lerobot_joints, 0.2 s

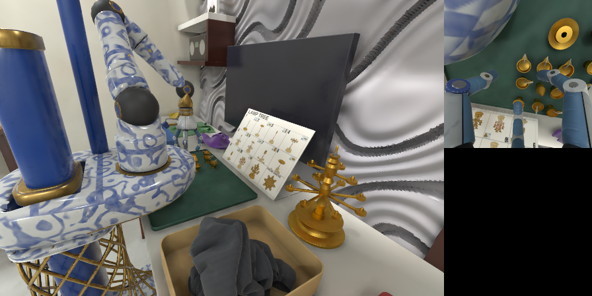R joints -105 42 -69 139 53 44 -70, 261 182 906, -3 -13 -99, 43 89 -13, 75, tips 0 -46 146, 39 23 146, -39 23 146. Torso joints 575. Base. Camera -2 -592 1255, 45 80 -39, 88 -48 4
{"j1.pos": -104.9, "j2.pos": 41.6, "j3.pos": -68.7, "j4.pos": 139.1, "j5.pos": 52.7, "j6.pos": 44.4, "j7.pos": -69.6, "grip.pos": 53, "thumb_x.pos": 0.0, "thumb_y.pos": -45.9, "thumb_z.pos": 146.1, "index_x.pos": 39.3, "index_y.pos": 22.5, "index_z.pos": 146.1, "middle_x.pos": -39.5, "middle_y.pos": 22.7, "middle_z.pos": 146.4, "t1.pos": 574.7, "forward.pos": 0.0, "left.pos": 0.0, "turn_left.pos": 0.0}

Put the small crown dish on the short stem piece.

{"j1.pos": -109.2, "j2.pos": 43.6, "j3.pos": -61.8, "j4.pos": 137.7, "j5.pos": 59.8, "j6.pos": 42.4, "j7.pos": -64.8, "grip.pos": 53, "thumb_x.pos": 0.0, "thumb_y.pos": -46.0, "thumb_z.pos": 146.1, "index_x.pos": 39.6, "index_y.pos": 22.7, "index_z.pos": 146.1, "middle_x.pos": -39.8, "middle_y.pos": 22.8, "middle_z.pos": 146.4, "t1.pos": 573.1, "forward.pos": 0.0, "left.pos": 0.0, "turn_left.pos": 0.0}
